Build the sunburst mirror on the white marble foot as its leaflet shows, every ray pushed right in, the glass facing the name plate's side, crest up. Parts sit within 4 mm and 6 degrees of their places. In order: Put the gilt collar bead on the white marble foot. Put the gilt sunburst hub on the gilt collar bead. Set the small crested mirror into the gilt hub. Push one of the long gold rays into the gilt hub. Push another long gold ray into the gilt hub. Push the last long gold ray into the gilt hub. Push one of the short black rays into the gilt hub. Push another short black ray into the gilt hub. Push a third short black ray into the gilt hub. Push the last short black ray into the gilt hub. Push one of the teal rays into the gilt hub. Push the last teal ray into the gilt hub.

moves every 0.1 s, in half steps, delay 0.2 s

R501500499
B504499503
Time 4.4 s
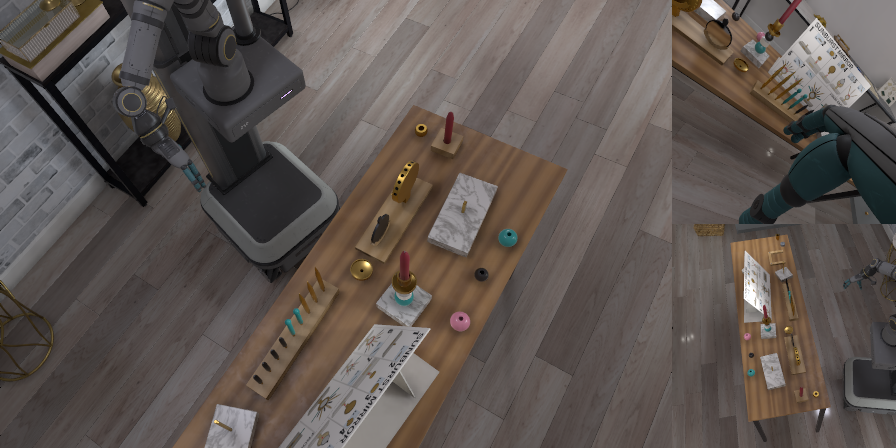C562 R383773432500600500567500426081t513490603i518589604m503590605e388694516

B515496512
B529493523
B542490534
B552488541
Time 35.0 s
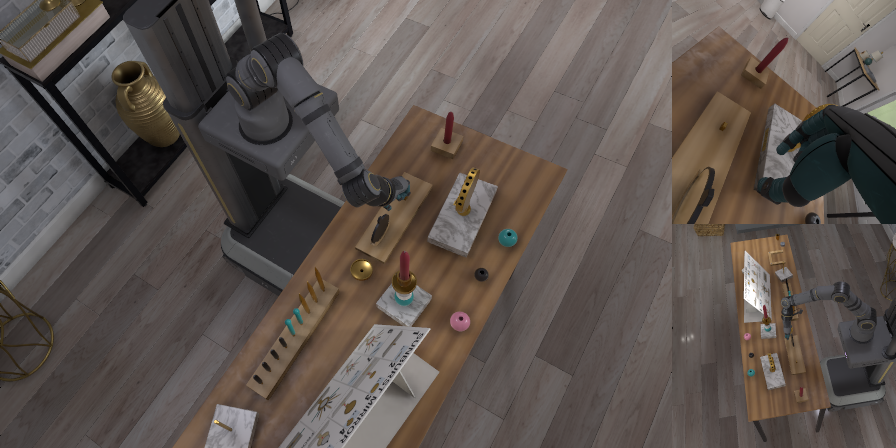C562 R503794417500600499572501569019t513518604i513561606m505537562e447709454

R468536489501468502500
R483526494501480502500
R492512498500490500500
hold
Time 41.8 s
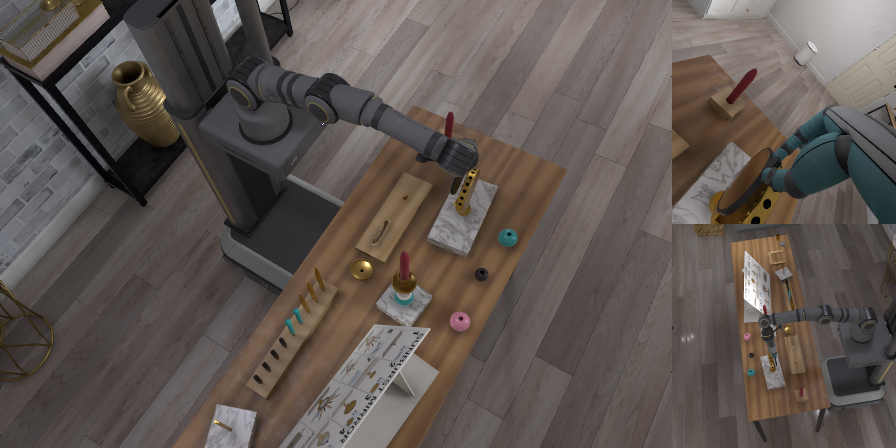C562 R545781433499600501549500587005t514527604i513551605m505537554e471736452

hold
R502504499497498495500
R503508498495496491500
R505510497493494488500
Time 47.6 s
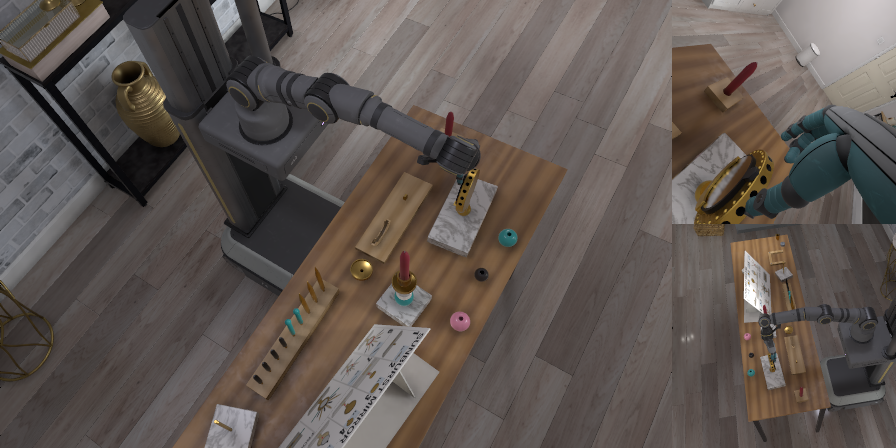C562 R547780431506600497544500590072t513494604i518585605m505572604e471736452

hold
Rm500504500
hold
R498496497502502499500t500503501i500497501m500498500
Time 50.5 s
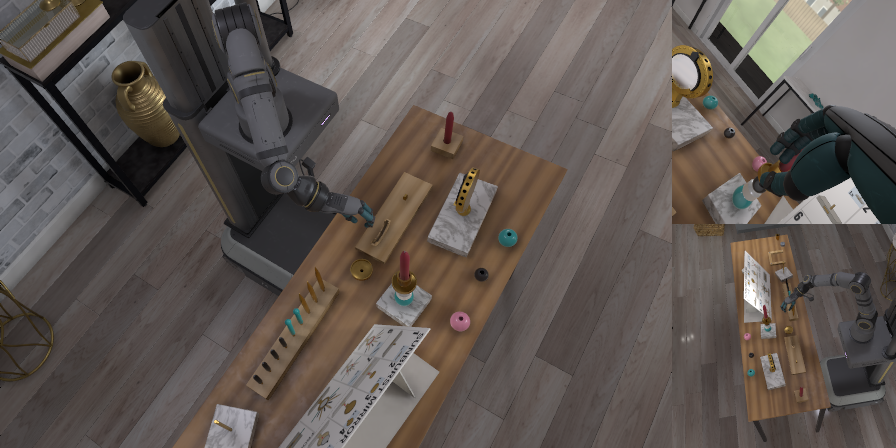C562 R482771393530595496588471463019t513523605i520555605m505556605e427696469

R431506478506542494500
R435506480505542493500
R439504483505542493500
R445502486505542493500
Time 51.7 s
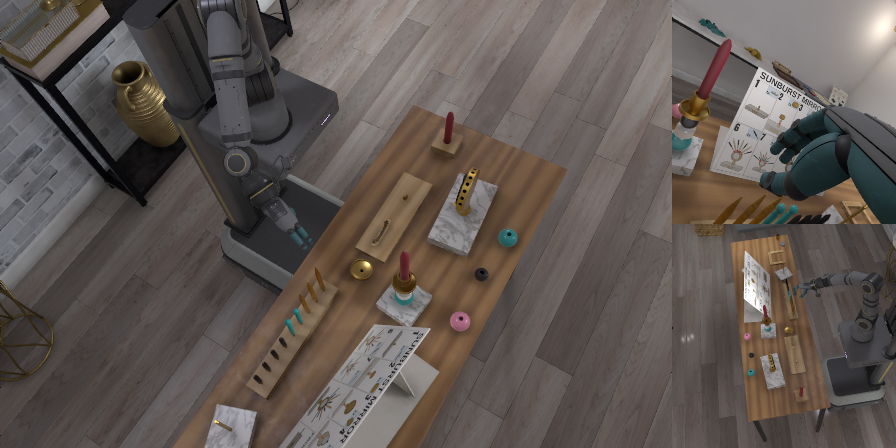C562 R454772385534592482540468414019t513523605i520555605m505556605e421694479

R498500497501502502500
R484498484504514507500
R467498471508526514500
R456502461510536517500
R453508460510540517500
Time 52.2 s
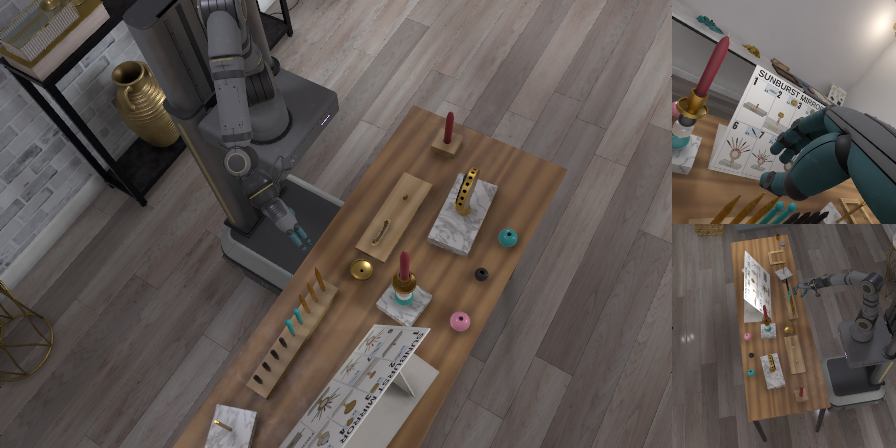C562 R452772383531593482536471412019t513523605i520555605m505556605e421694479

R457522463507542517500
R460534468505542516500
R465550472502542515500
R469562474499542514500e539512456
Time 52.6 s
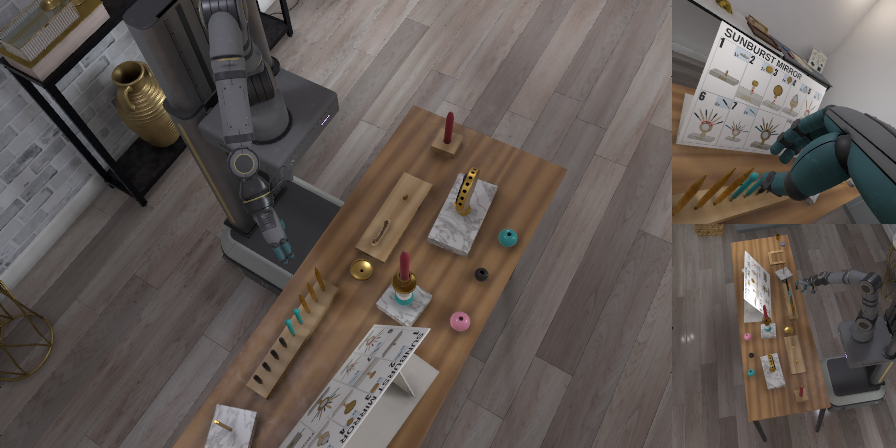C562 R443775376516597482516479403019t513523605i520555605m505556605e423694475

R472578479496542514500
R478588485493542511500
R481604495488542507500
R487612501483540503500
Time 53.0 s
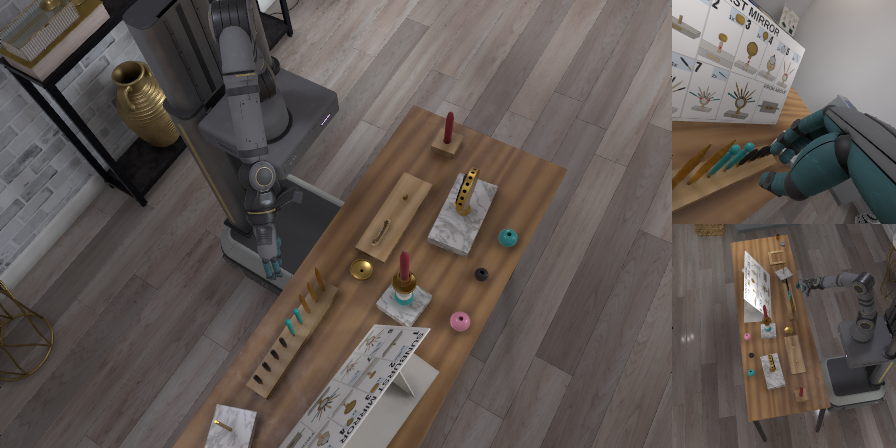C562 R437787372502598479491479403019t513523605i520555605m505556605e430697466

R493616509477536497500
R497614515474534492500
R503600521470528485500
R510584524469522479500
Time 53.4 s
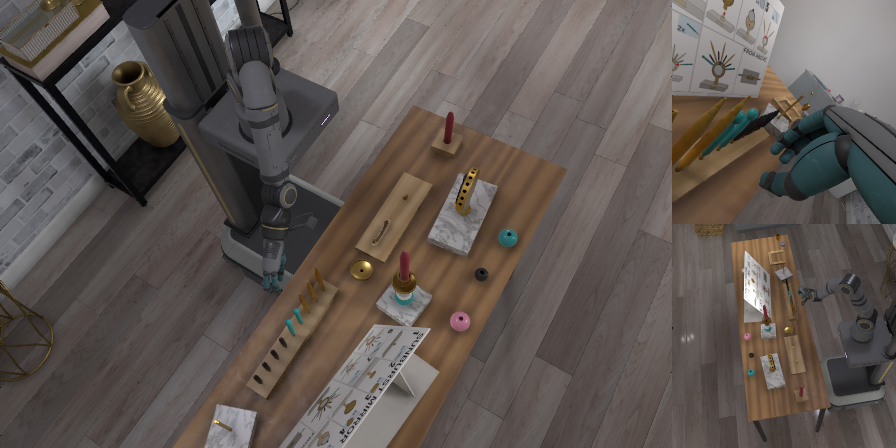C562 R434807372495595468468468411019t513523605i520555605m505556605e438707451

R513564527469514474500
R514546529468510470500
R513530527469508467500
R513518527471504466500
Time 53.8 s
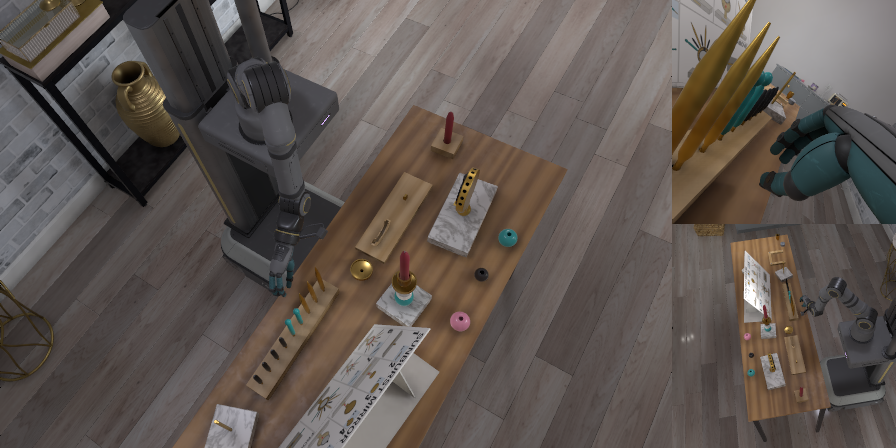C562 R436822376502587451452458423019t513523605i520555605m505556605e443719440

R516506523473502465500
R515496521474500464500
R514488520476498463500
R514484520478496462500
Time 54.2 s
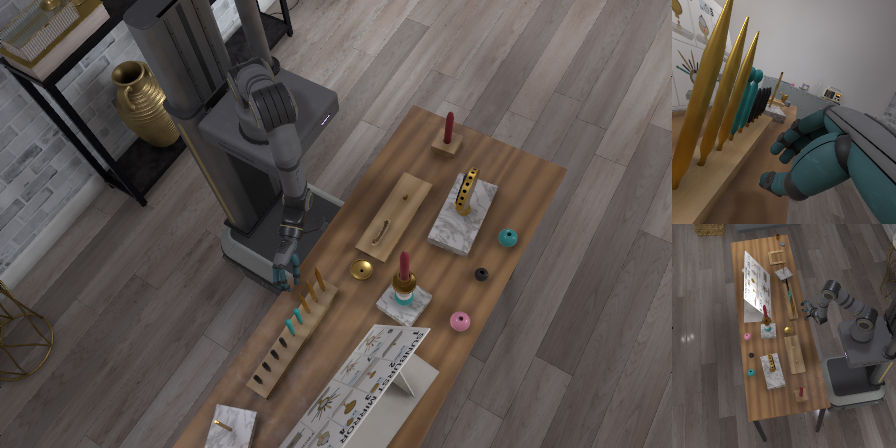C562 R439824380518574435440456433019t513523605i520555605m505556605e444725436

R513478518479496461500
R515476517479494461500
R513472514479494461500
R513472514481494460500
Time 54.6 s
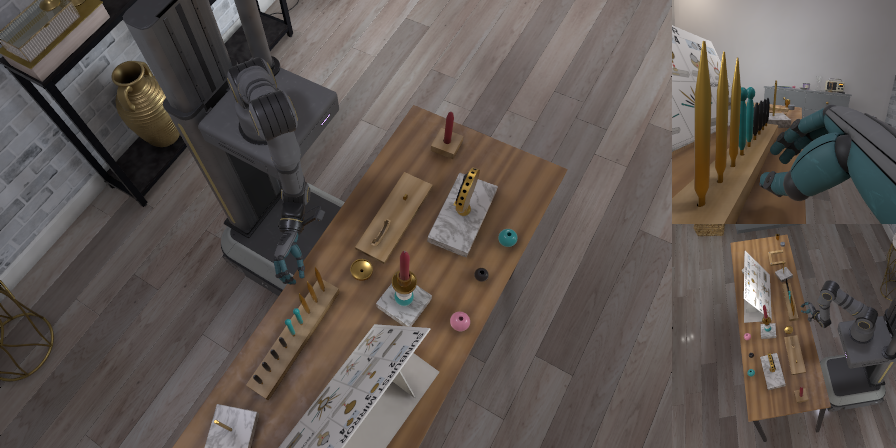C562 R442820383536558427431463437019t513523605i520555605m505556605e443727434

R513470511483492459500
R512470509484492461500
R513472506484492461500
R512474505486492460500
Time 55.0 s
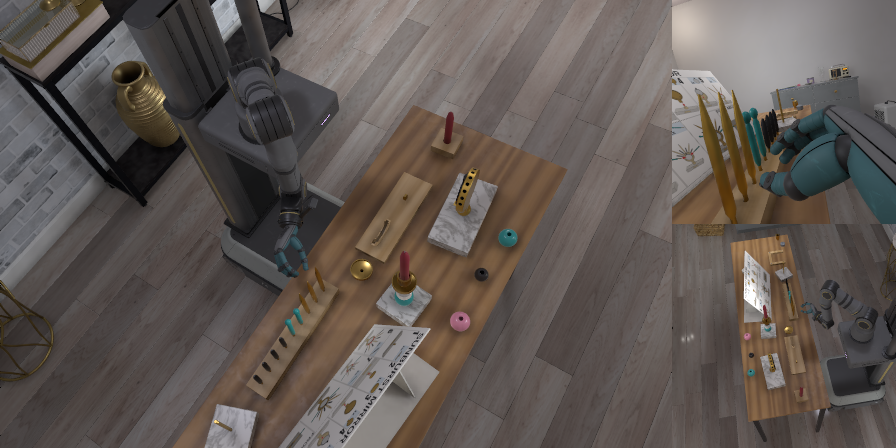C562 R445814386551537423426474438019t513523605i520555605m505556605e441729433

R511476503486490460500
R512480500487488459500
R512490497487488459500
R511498496488490460500
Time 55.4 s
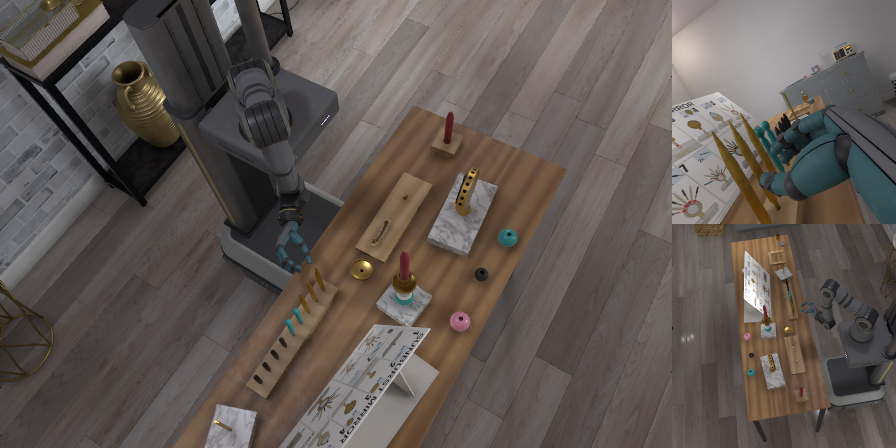C562 R448809387563515424424487436019t513523605i520555605m505556605e438731431

R507502496491492473500
hold
hold
hold
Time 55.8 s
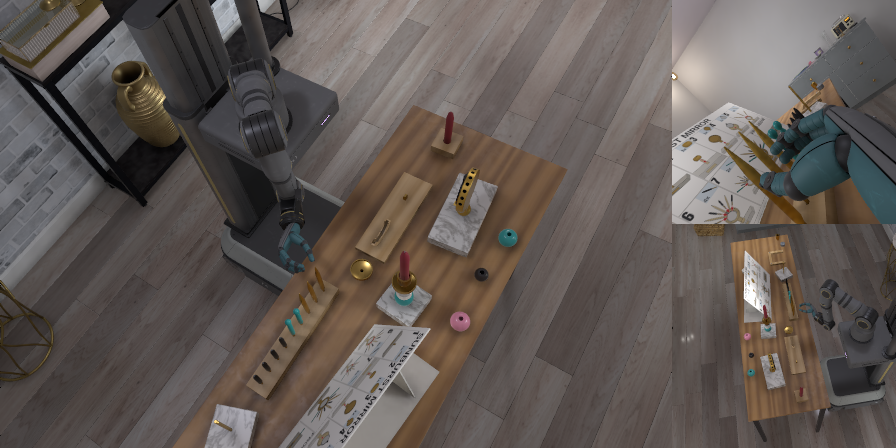C562 R450808386568496427427499432019t513523605i520555605m505556605e437735428

hold
hold
R503500501
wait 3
R511514484503500501500
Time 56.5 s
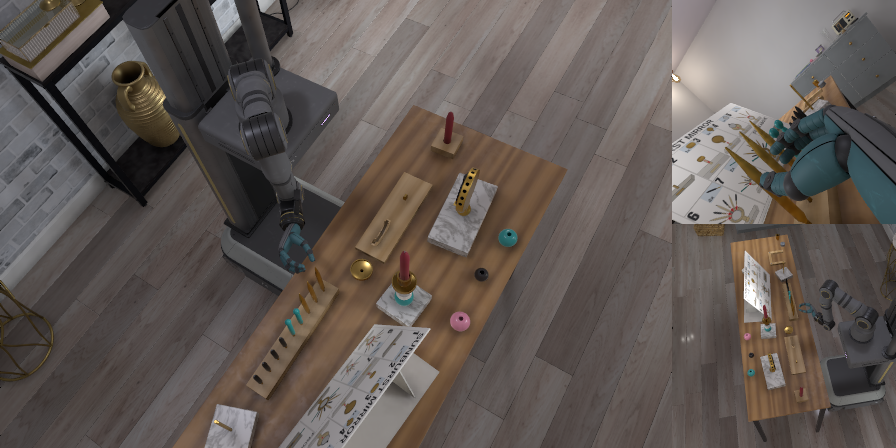C562 R450808386569496427427499431019t513523605i520555605m505556605e437736428

R522526471
R530530464
R528520469
R522510478
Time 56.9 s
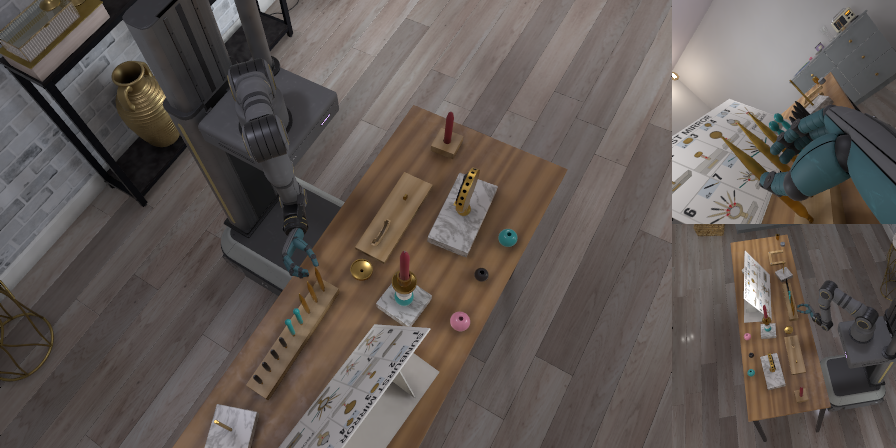C562 R453811382569497427427500431019t513523605i520555605m505556605e438738428

R514504485
hold
R502500496
hold
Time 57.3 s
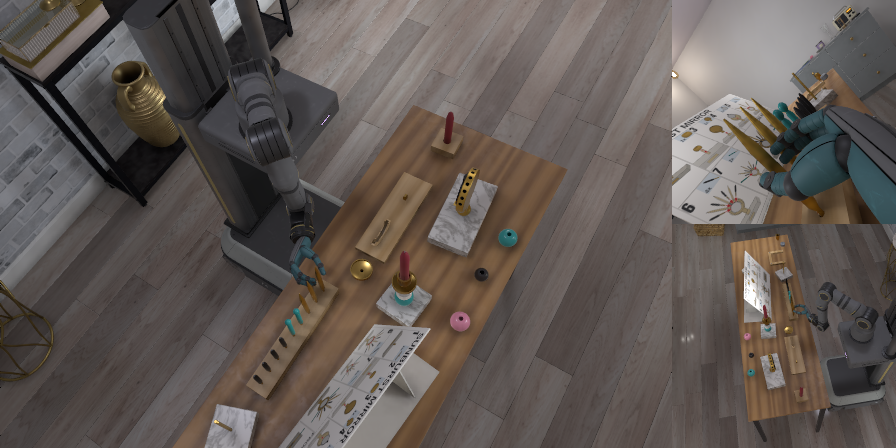C562 R456813379569497427427500431019t513523605i520555605m505556605e439740427

hold
Rt499502500i499499500m499498500
hold
Rt500503500
Rt500503500i499498500m499498500
Rt500503500m499498500
Rt501503500m499498500
Rt501504500i500498500m500497500
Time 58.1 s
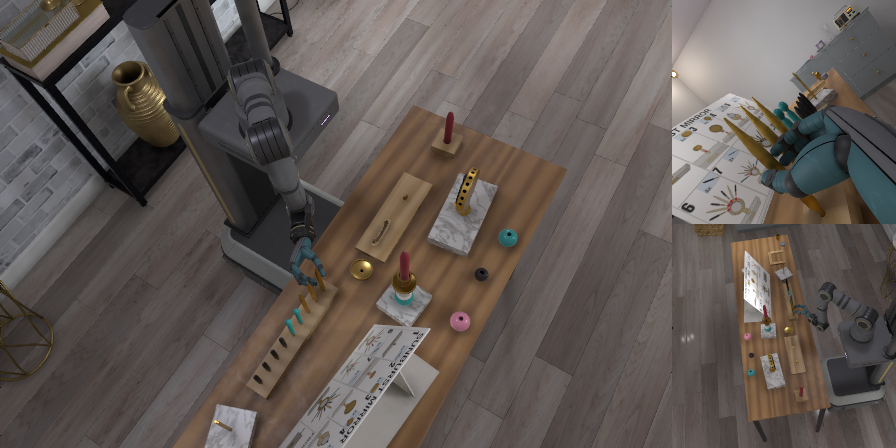C562 R456813379569497427427500431013t512527605i518553605m504553605e439740427

Rm500497499
Rt501504499m500497499
Rt500505499i500498500m500497499
Rm500497499
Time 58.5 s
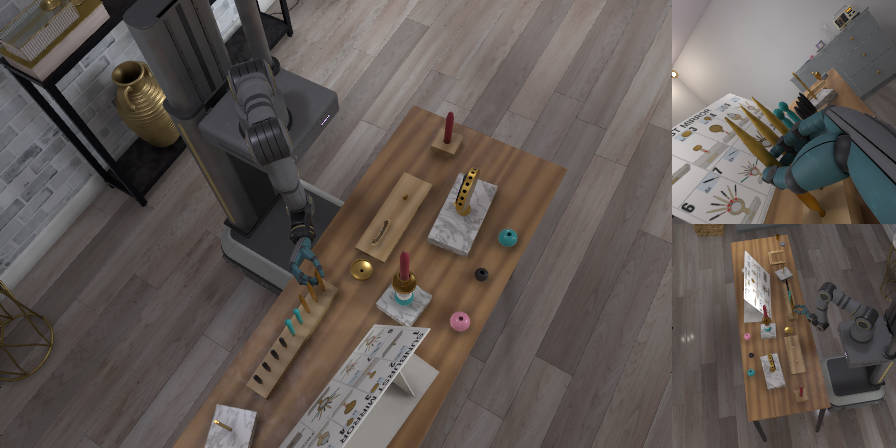C562 R456813379569497427427500431010t513529605i518552606m503551605e439740427

hold
Ri500497500
hold
R502496499501500502500
R503490498502500503500
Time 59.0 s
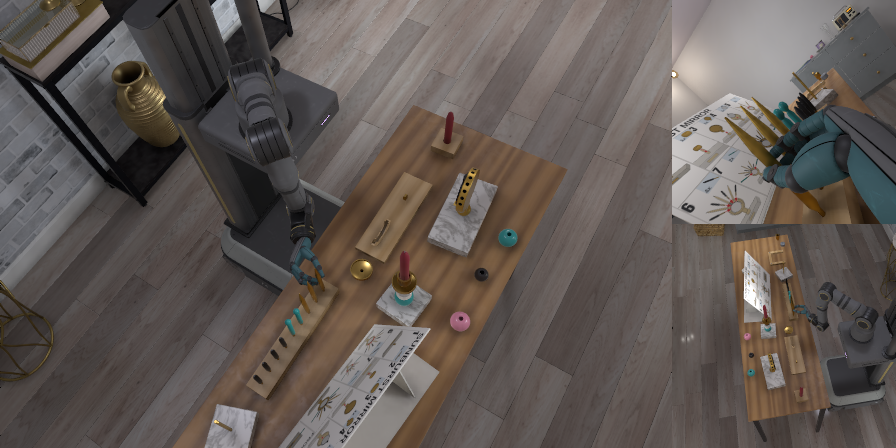C562 R456813379569497427427500431009t513530605i518551606m503551605e439740427

R503480498504500502500
R503472498504500502500
R501462497
R501458497
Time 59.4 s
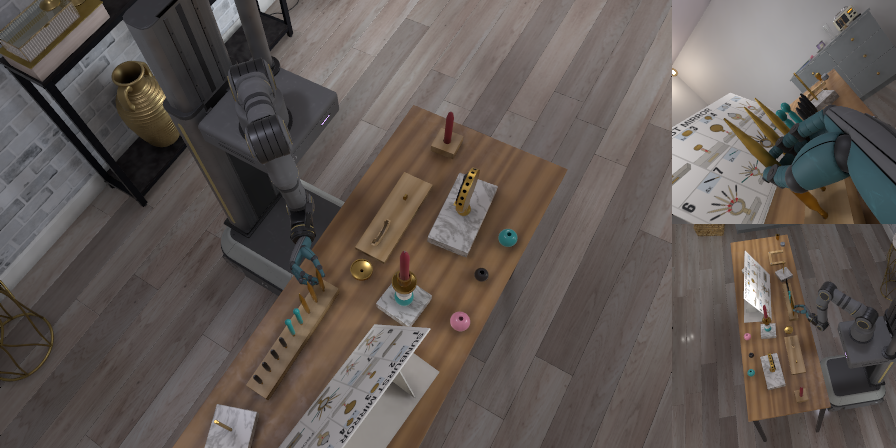C562 R457811379569499427427500431009t513530605i519551606m503550605e439735429

R500468500
hold
R500498500
hold
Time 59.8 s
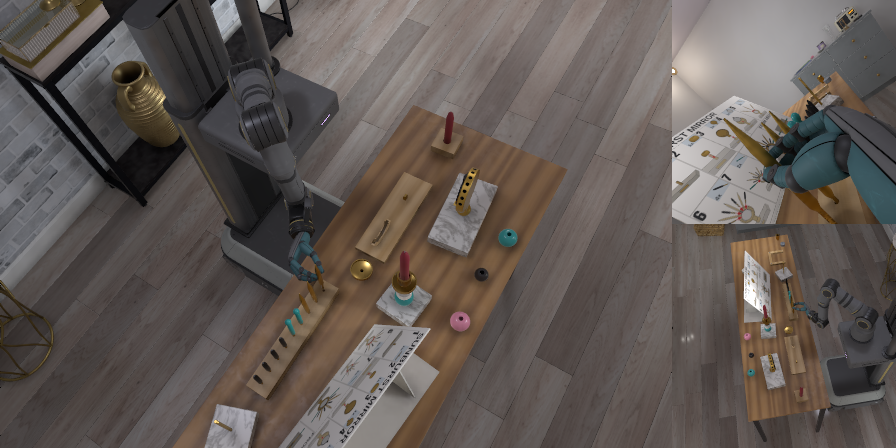C562 R457804379569500427427500431008t513530605i519551606m503550605e438730431

hold
R518472515501502502500
R537444532500502504500
R562428550501502506500
R578434561
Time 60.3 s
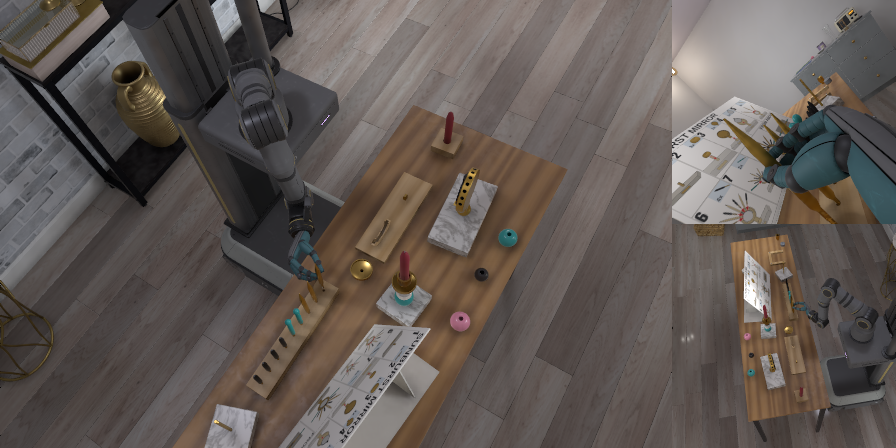C562 R458802380568501427427500432008t513530605i519551606m503550605e439725434

R589442569500502504500
R593448571500502504500e524464544
R597452571500502504500
R598456568502502503500
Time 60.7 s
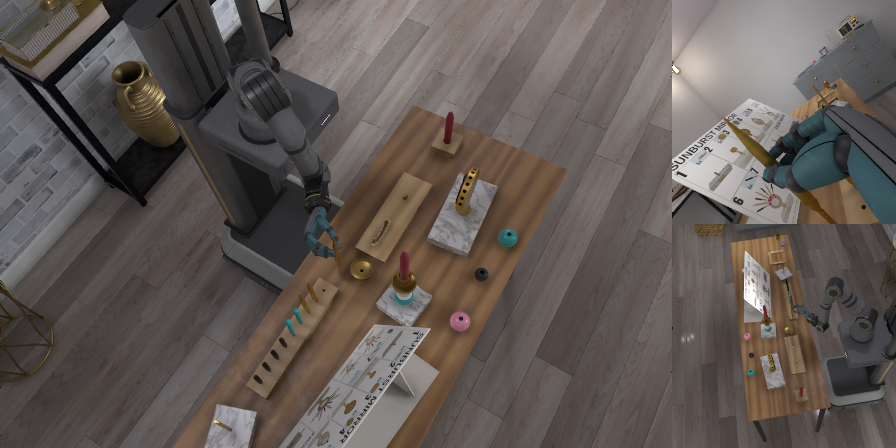C562 R472790391567503426426498433008t513530605i519551606m503550605e443715444

R603460565
R604460562501502502500
R608462557499502503500
R611462551499500503500
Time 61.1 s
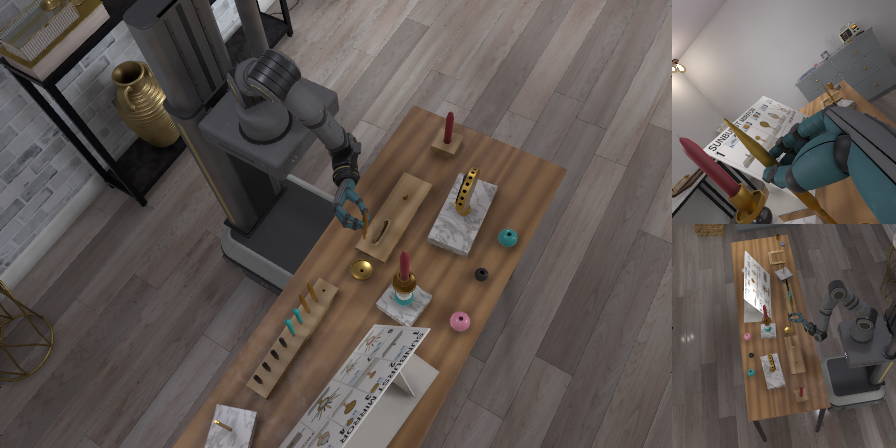C562 R491782404566506425425497434008t513530605i519551606m503550605e449712451

R614464540
R615460530498498501500
R614454524496496498500
R610448526495494496500
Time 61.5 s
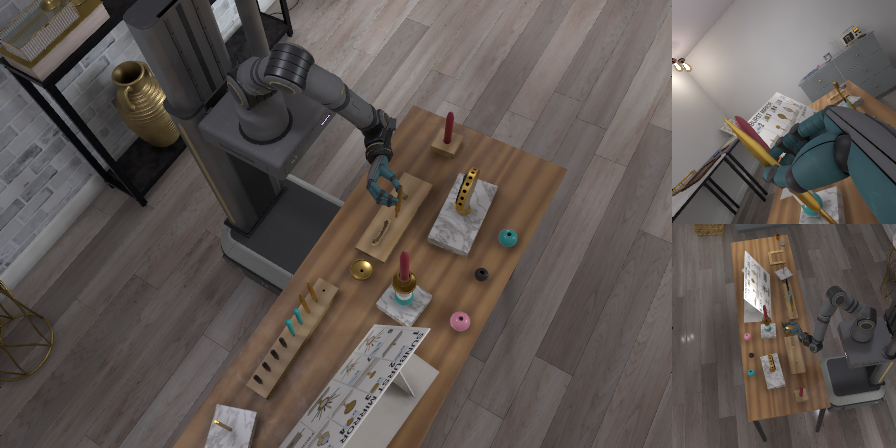C562 R512775413565507424425495434008t513530605i519551606m503550605e456714455

R603446537496494493500e535520516
R597446550495494491500e537522520
R591456560495494491500
R586468563495494491500
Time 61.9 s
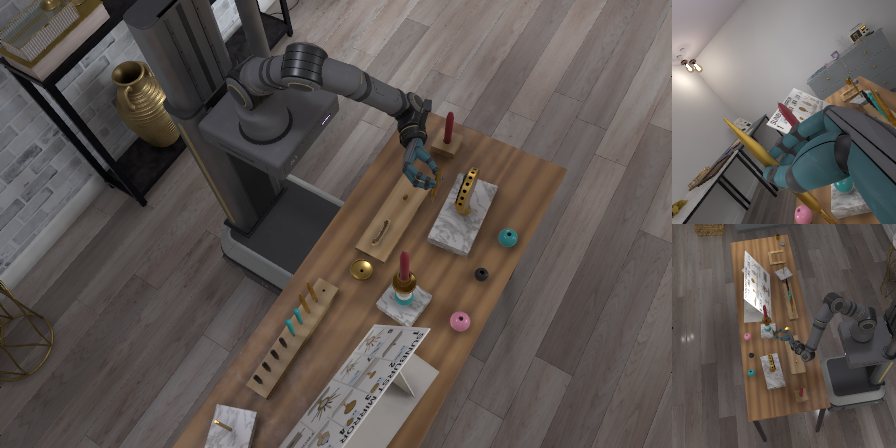C562 R532766419567503426426496433008t513530605i519551606m503550605e463718458

R571490551496494493500
R554508533497494495500
R530512515496496498500
hold
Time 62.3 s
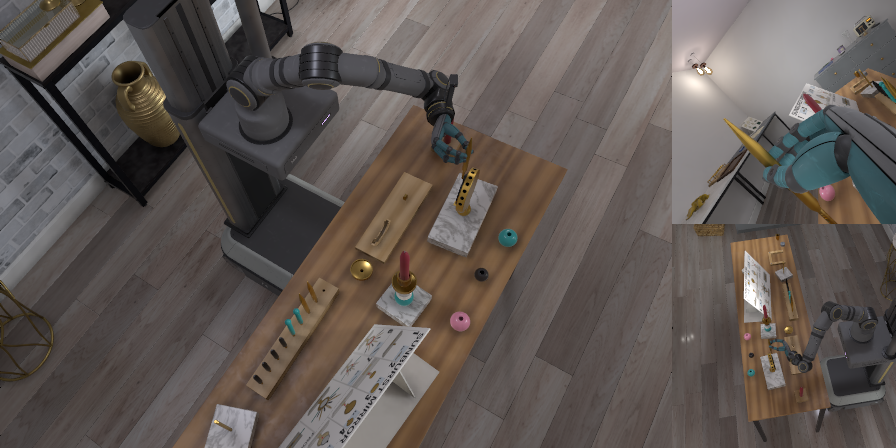C562 R547761430569498428428498431008t513530605i519551606m503550605e471725463

hold
hold
R499500498
hold
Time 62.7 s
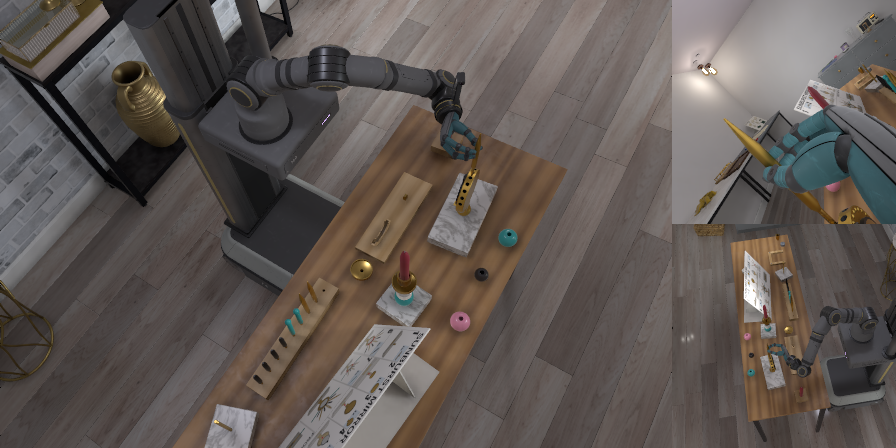C562 R550762431570496429429497430008t513530605i519551606m503550605e472726464

hold
hold
R498498497
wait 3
R496504500
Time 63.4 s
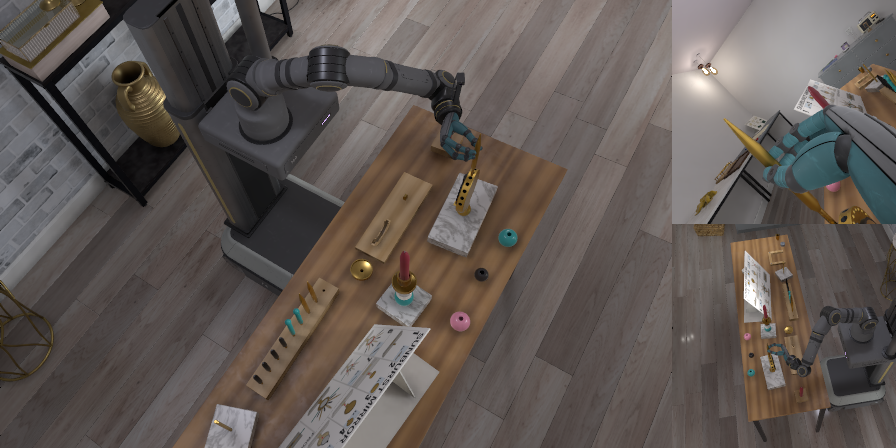C562 R550762431570496429429497430008t513530605i519551606m503550605e472726464

R495510503499500498500
R497514502
R498512501
R499512498
R499514498
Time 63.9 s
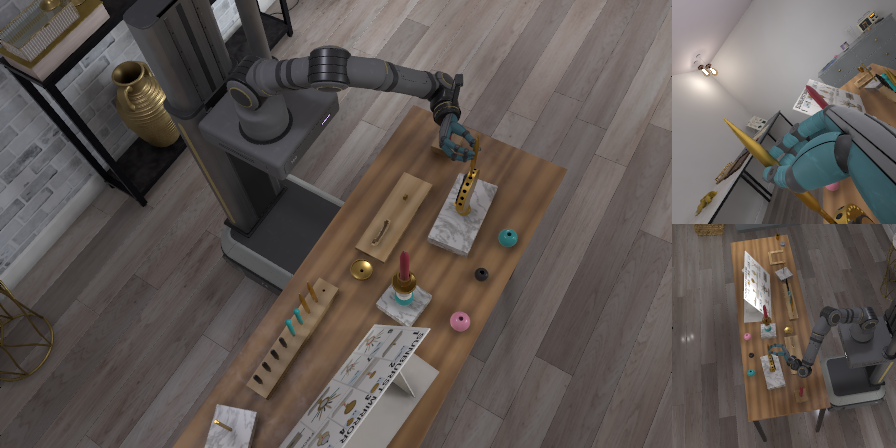C562 R549764431570496429429497430008t513530605i519551606m503550605e473727464

R499518498
R499520498
R499524498
R499524498
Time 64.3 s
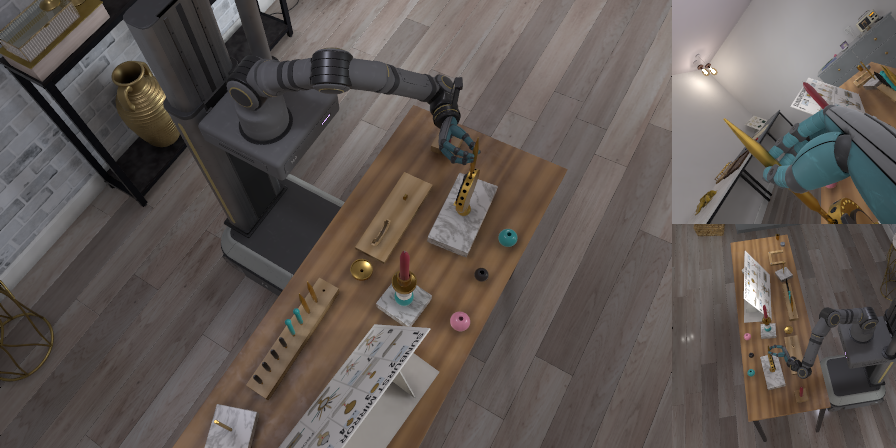C562 R549768431570496429429497430008t513530605i519551606m503550605e474729464

R499522498
R497518499
hold
hold
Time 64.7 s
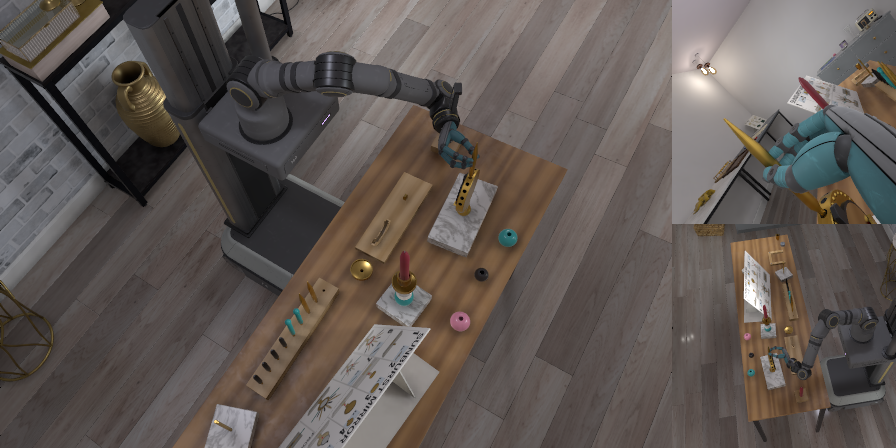C562 R549772431570496429429497430008t513530605i519551606m503550605e475731464

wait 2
Rt500502500i500499500m500499500
Rt499500500i499500500m500500501
Rt500499500i500501500m500501500
Rt500498500i500502500m500502500
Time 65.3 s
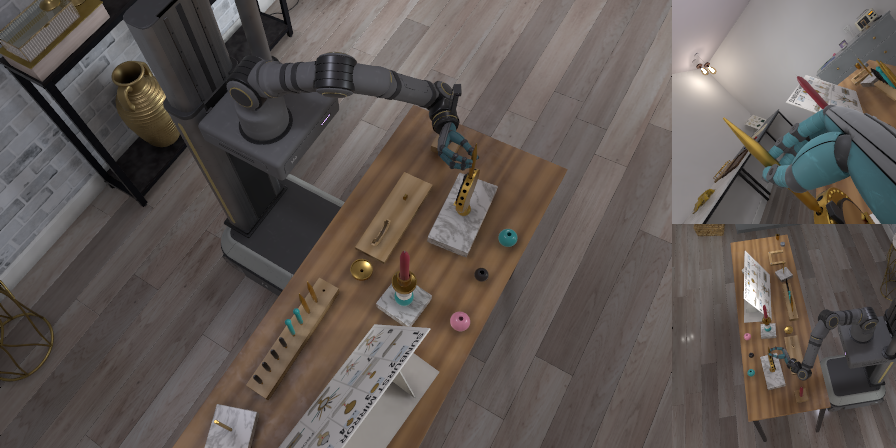C562 R549772431570496429429497430009t513529605i519551607m503551606e475731464

Rt500498500i500503500m500503500
Rt500497500i500503500m500503500
R493500504t500495499i500504499m501504499
R487500510t500496499i501502499m501502499
R477500520m502501500e498484517
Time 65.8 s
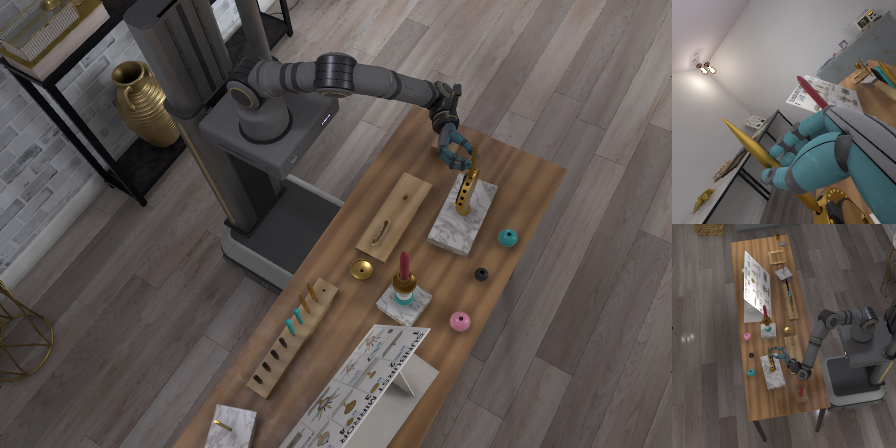C562 R549772431570496429429497430015t513526605i518554606m503554606e475731464

R469502525t500499500i501500500e495472526
R446508518510500501500e480454517
R424514496521500504500e459440494
R409524463526500505500
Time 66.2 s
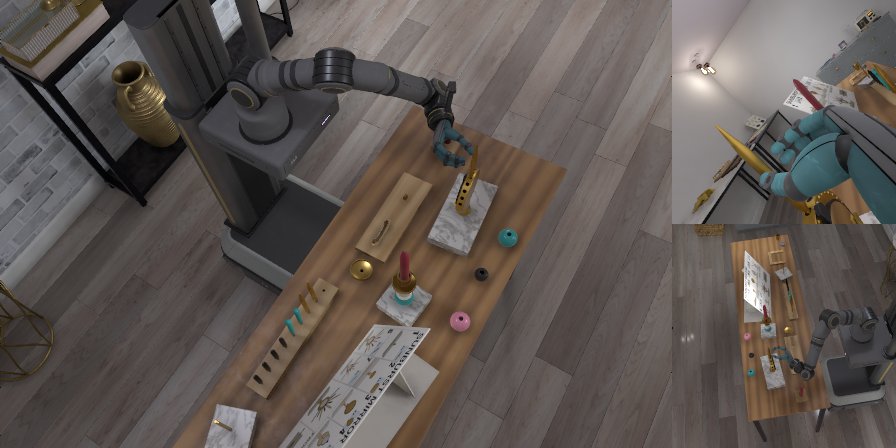C562 R545773435571496429429497429020t513523605i519556606m505555605e474727467

R407532436524502505500
R409538419515506503500
R410540414510508501500
R410542414505510501500
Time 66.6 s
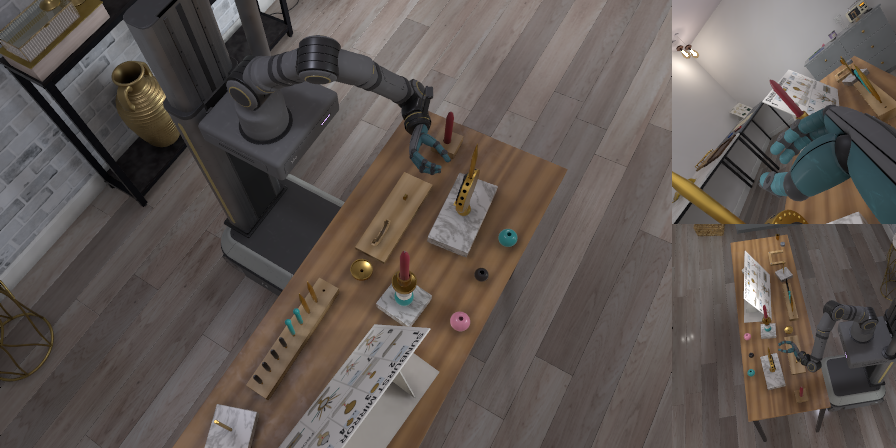C562 R529778428571508430429506430020t513523605i520556606m505555605e464717461

R408542417501510502500
R403542425498510501500
R398542432496510500500
R392538438495512499500e479516461
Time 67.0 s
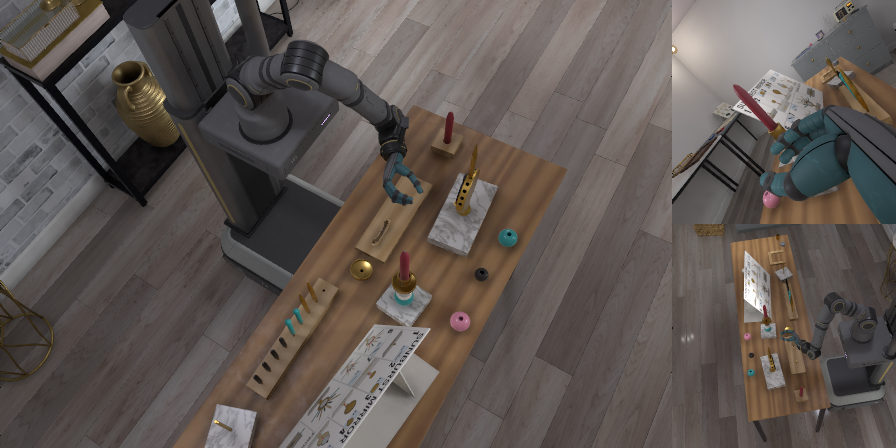C562 R511786413567510426425507434020t513523605i520556606m505555605e459716455

R389536445492510498500
R385534449495510499500
R384530452495508499500
R381528456495506499500
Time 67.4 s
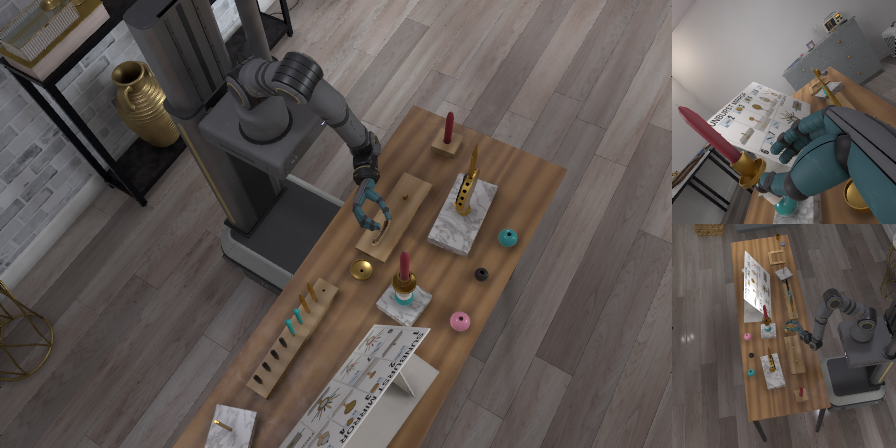C562 R491793402562506422422505438020t513523605i520556606m505555605e455719448

R381526456495506499500
R380526454
R382528453497504499500
R389530449497504499500
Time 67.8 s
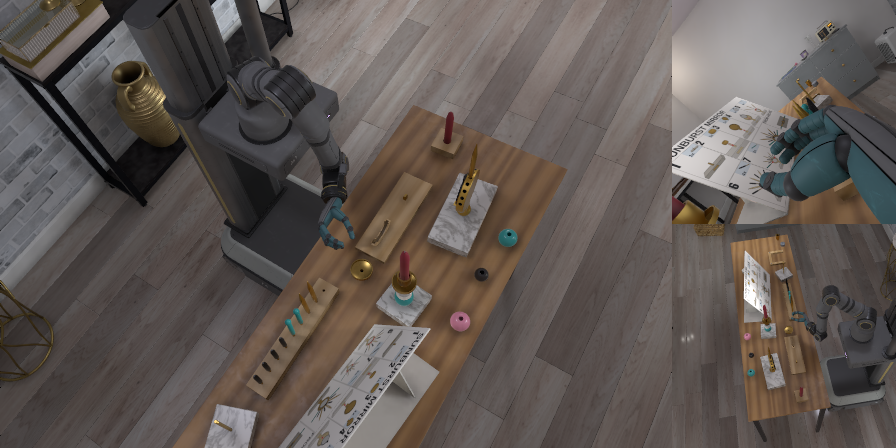C562 R469798393559503419419504441020t513523605i520556606m505555605e451722442

R401534446
R430536448
R460536456500502500500
R485524474
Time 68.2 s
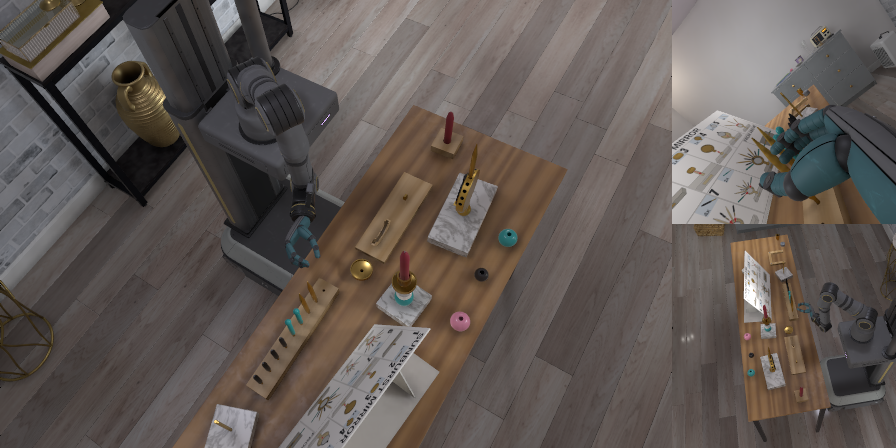C562 R449804384558501418418503443020t513523605i520556606m505555605e445728435

R496510489
hold
hold
hold
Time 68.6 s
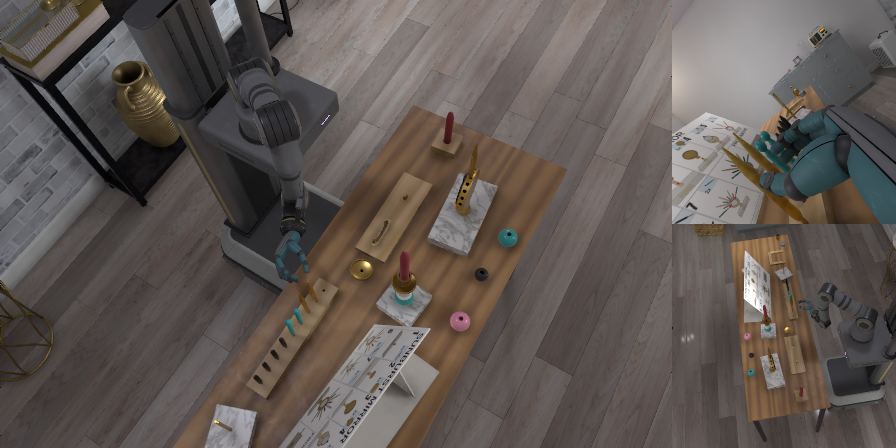C562 R446808379557501418418503443020t513523605i520556606m505555605e445732433

hold
hold
R503500501
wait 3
R510512482498500501500
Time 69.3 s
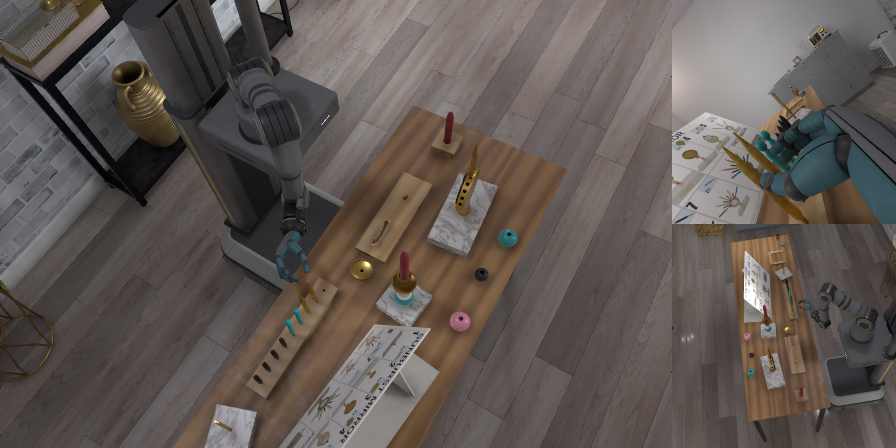C562 R446808380557501418418503443020t513523605i520556606m505555605e445732433

R521524465
R529528458
R524520463
R519510473
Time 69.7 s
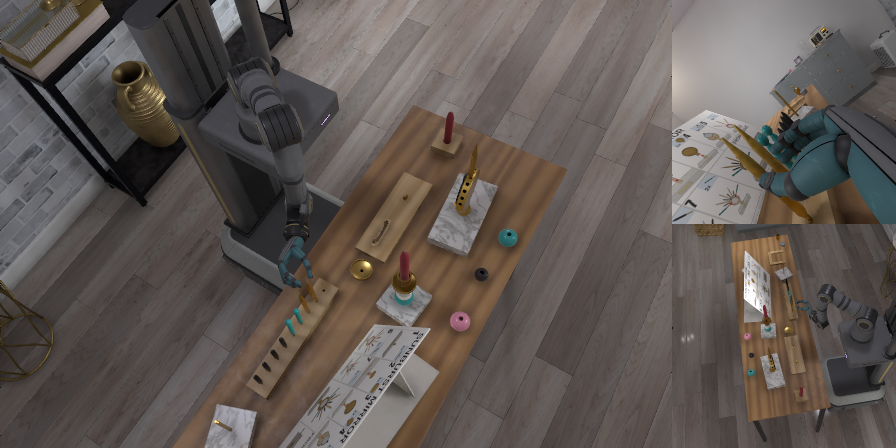C562 R449811375557500418418502443020t513523605i520556606m505555605e446735431

R511504484
R507500491
hold
hold
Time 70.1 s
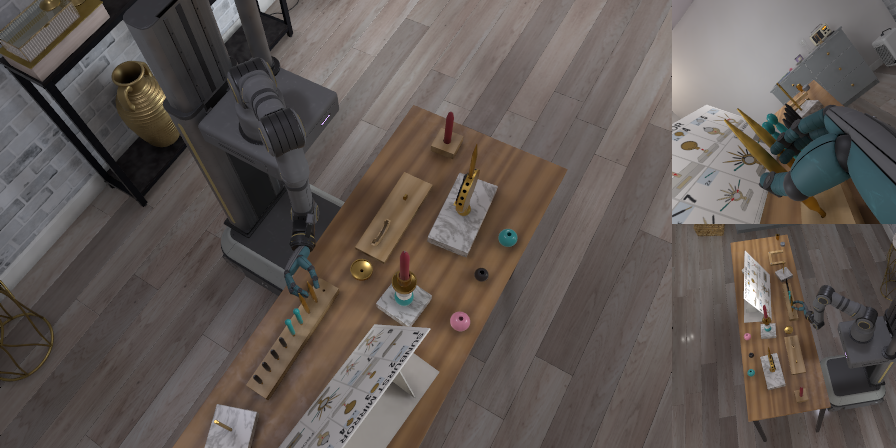C562 R452813371557501418418502443020t513523605i520556606m505555605e446737431

hold
R500500500t500502500i499499500m499498500
Rt499503500
Rm499498500
Rt500503500i500498500m499498500
Rt500503500m499498500
Rt501503500m499497499
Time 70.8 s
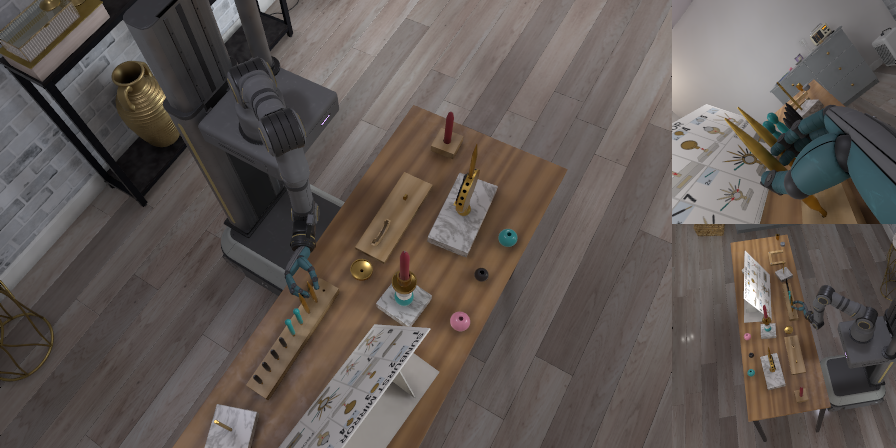C562 R452813371557501418418502443015t512526605i519554606m504553605e446737431

Rt501504500i500498500
Rt501504500m500497499
Rt500505499i499498500
Rt500505499i499497500
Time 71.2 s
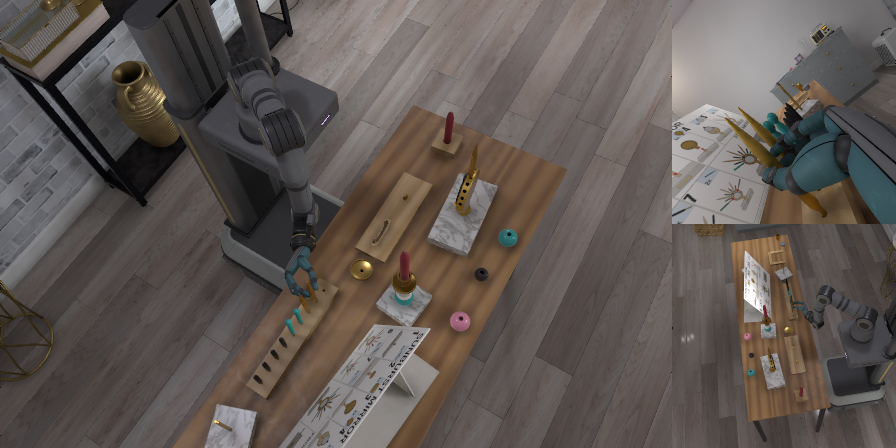C562 R452813371557501418418502443010t513529605i519552606m503551605e446737431

Ri499497499
Rt499505499i500496499
Ri500497499
hold
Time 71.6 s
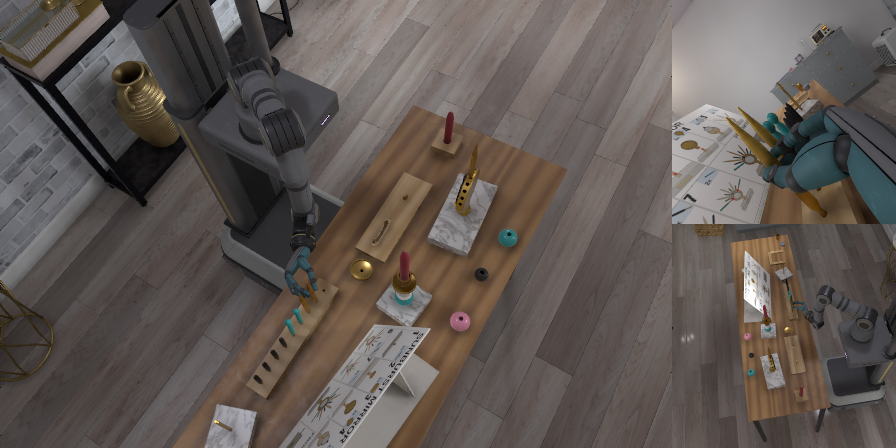C562 R452813371557501418418502443009t513530605i518551606m503551605e446737431

R501496502498500501500
R502490503495500503500
R502482503
R501474502498500504500
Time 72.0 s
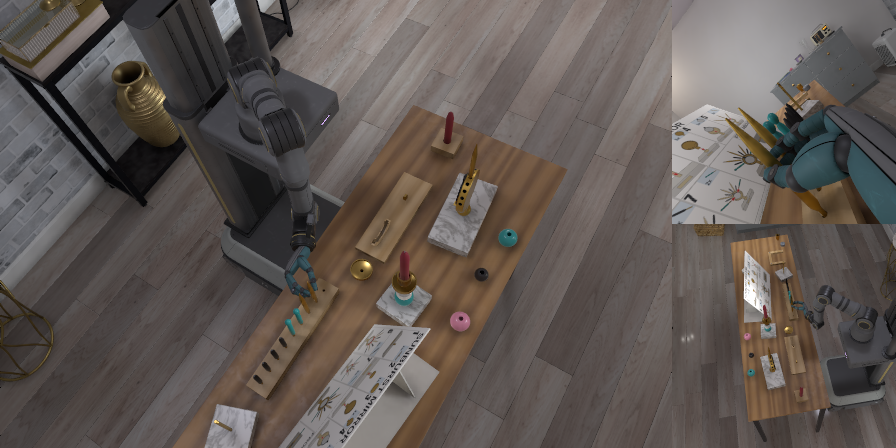C562 R452812371557500418418501443009t512530605i518551606m503551605e447737431

R501462502
R500458500498500501500
R500470500
hold
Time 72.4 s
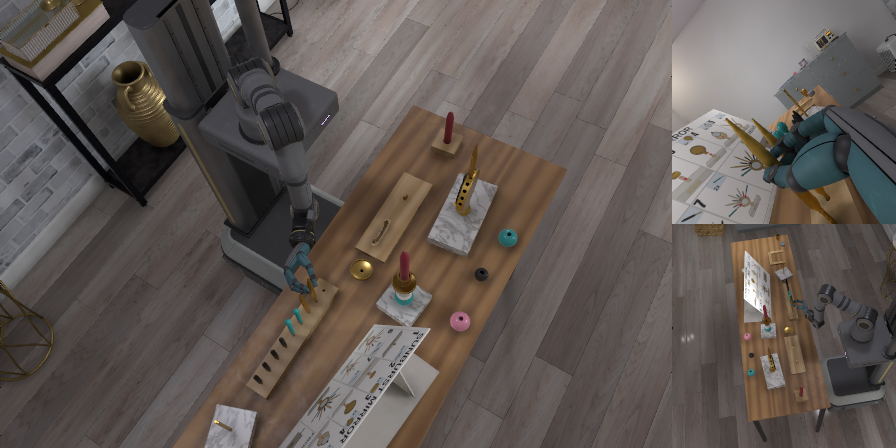C562 R452806372557500418418499443009t512530605i518551606m503551605e446732433

R502496499
hold
hold
R519478517505496497500
R540458537511494491500
